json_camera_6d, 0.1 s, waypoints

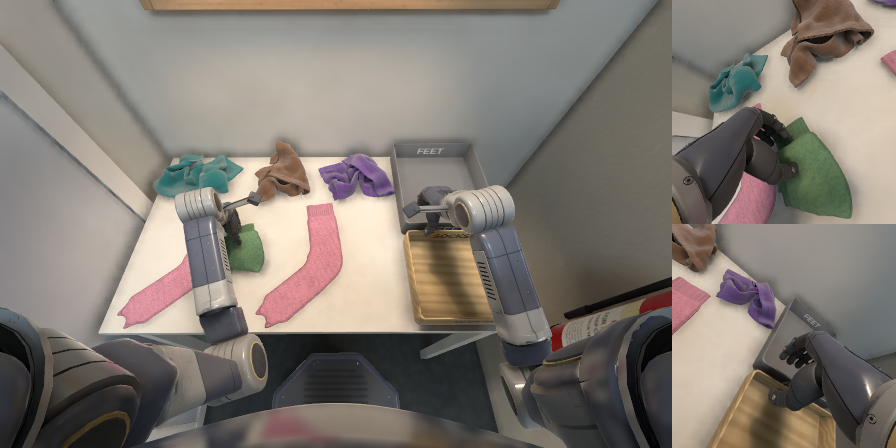R 218 -11 671, 0 52 85, -1 -85 52, 50, tips 15 14 125, 21 79 126, 4 79 125, -13 80 122, -27 82 110. L -274 27 757, 7 68 73, 33 67 -66, 40, tips 15 -19 125, 21 -75 125, 4 -74 125, -12 -75 122, -28 -77 109. Base. Head 0 58. Camera 1508, 0 -53 -85
{"right": {"position": [0.218, -0.011, 0.671], "rotation": [-1.000, 0.011, -0.007, -0.013, -0.851, 0.524], "gripper": 0.050, "thumb": [0.015, 0.014, 0.125], "index": [0.021, 0.079, 0.126], "middle": [0.004, 0.079, 0.125], "ring": [-0.013, 0.080, 0.122], "little": [-0.027, 0.082, 0.110]}, "left": {"position": [-0.274, 0.027, 0.757], "rotation": [0.941, -0.287, 0.180, 0.332, 0.673, -0.661], "gripper": 0.040, "thumb": [0.015, -0.019, 0.125], "index": [0.021, -0.075, 0.125], "middle": [0.004, -0.074, 0.125], "ring": [-0.012, -0.075, 0.122], "little": [-0.028, -0.077, 0.109]}, "base": [0.000, 0.000, 0.000], "head": [-0.001, 1.012]}

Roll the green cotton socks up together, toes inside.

{"right": {"position": [0.218, -0.011, 0.671], "rotation": [-1.000, 0.020, -0.010, -0.022, -0.855, 0.519], "gripper": 0.050, "thumb": [0.015, 0.014, 0.125], "index": [0.021, 0.079, 0.126], "middle": [0.004, 0.080, 0.125], "ring": [-0.013, 0.080, 0.122], "little": [-0.028, 0.081, 0.110]}, "left": {"position": [-0.274, 0.035, 0.770], "rotation": [0.941, -0.287, 0.182, 0.333, 0.673, -0.660], "gripper": 0.040, "thumb": [0.015, -0.019, 0.125], "index": [0.021, -0.075, 0.125], "middle": [0.004, -0.074, 0.125], "ring": [-0.012, -0.074, 0.122], "little": [-0.028, -0.077, 0.109]}, "base": [0.000, 0.000, 0.001], "head": [0.002, 1.010]}
